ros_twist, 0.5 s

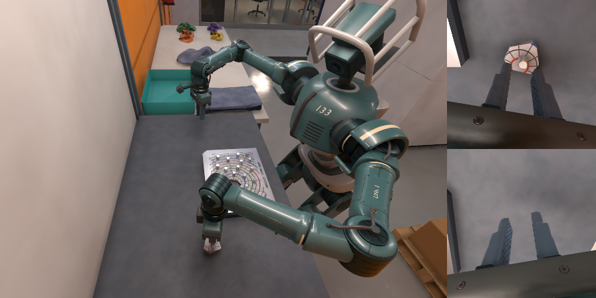R 442 -289 125, 1 1 -100, 25 -97 -1, 26. L 508 244 76, 0 0 -100, 36 93 -1, 26. Base. Camera 598 539 693, -23 -70 -68, -96 26 6

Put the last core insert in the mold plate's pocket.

right_twist: {linear: {x: 0.000, y: 0.000, z: 0.000}, angular: {x: 0.00, y: 0.00, z: 0.00}}
right_gripper: {position: 0.026}
left_twist: {linear: {x: 0.002, y: 0.002, z: -0.022}, angular: {x: 0.00, y: 0.00, z: 0.00}}
left_gripper: {position: 0.026}
cmd_vel: {linear: {x: 0.000, y: 0.000}, angular: {z: 0.000}}
